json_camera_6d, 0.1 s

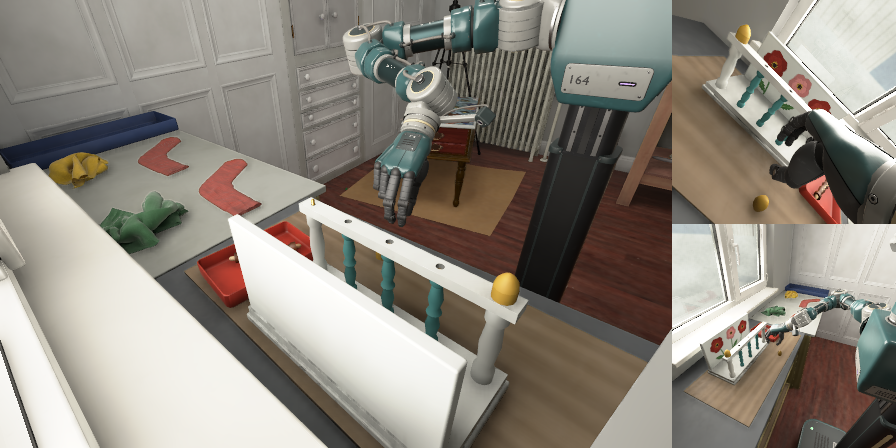R 118 -19 626, -7 92 39, -52 30 -80, 37, tips 15 21 125, 24 73 126, 6 73 125, -10 40 66, -22 39 59. Base. Camera 484, -5 -83 -55
{"arm": {"position": [0.118, -0.019, 0.626], "rotation": [0.854, 0.259, -0.451, -0.515, 0.301, -0.802], "gripper": 0.037, "thumb": [0.015, 0.021, 0.125], "index": [0.024, 0.073, 0.126], "middle": [0.006, 0.073, 0.125], "ring": [-0.010, 0.040, 0.066], "little": [-0.022, 0.039, 0.059]}, "base": [0.000, 0.000, 0.000]}

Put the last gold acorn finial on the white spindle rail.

{"arm": {"position": [0.099, -0.015, 0.673], "rotation": [0.854, 0.256, -0.453, -0.520, 0.428, -0.739], "gripper": 0.037, "thumb": [0.015, 0.020, 0.125], "index": [0.024, 0.072, 0.125], "middle": [0.007, 0.072, 0.125], "ring": [-0.010, 0.041, 0.065], "little": [-0.021, 0.039, 0.059]}, "base": [0.000, 0.000, 0.000]}
